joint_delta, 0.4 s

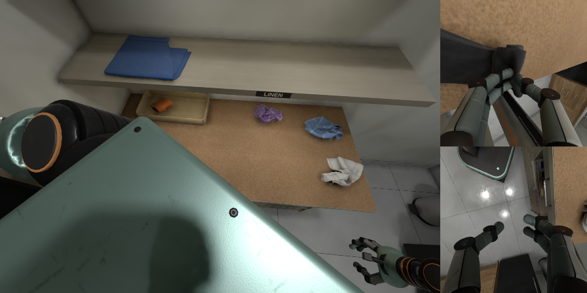R joints -18 45 121 47 -91 -2, 340 -342 988, 4 10 -99, 91 41 7, 32, tips 0 -25 145, 12 24 147, -12 24 146. L joints -61 57 105 98 -23 92, 170 358 870, 28 -45 -85, 47 -71 53, 1, tips 0 10 147, 12 -8 147, -12 -7 147. Torso joints 891. Base. Head 40 62. Camera 100 42 1633, 36 30 -88, 64 -77 0

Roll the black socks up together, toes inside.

R500500500500500500501t500500500i500500500m500501500 L524484407781410171499t500472484i500522489m500523488 B500500500
